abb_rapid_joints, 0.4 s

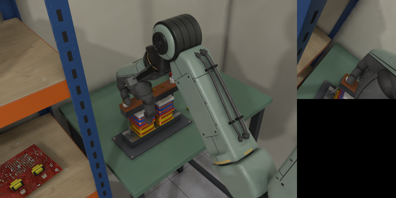R joints -8 3 132 2 -98 -2, 524 85 982, 0 0 -100, 98 19 0, 46, tips 20 12 147, 18 100 148, 8 52 90, -13 49 80. Torso joints 684. Base. Camera 2 288 1440, 72 -33 -61, -45 -89 -6
MoveAbsJ [-7.5,3.5,131.8,2.2,-98.1,-2.5], vmax, fine, tool0;
g_MoveTo 45.5;
Set_thumb [19.6,11.5,147.4];
Set_index [18.0,100.2,148.1];
Set_middle [8.3,52.0,89.8];
Set_ring [-13.4,48.6,79.9];
Set_torso [684.4];
Set_base [0.0,0.0,0.0];

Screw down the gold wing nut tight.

MoveAbsJ [-8.4,7.2,127.1,1.9,-97.3,-2.0], vmax, fine, tool0;
g_MoveTo 45.3;
Set_thumb [18.8,11.7,147.4];
Set_index [19.2,98.7,148.4];
Set_middle [8.3,52.4,89.3];
Set_ring [-13.3,48.0,79.2];
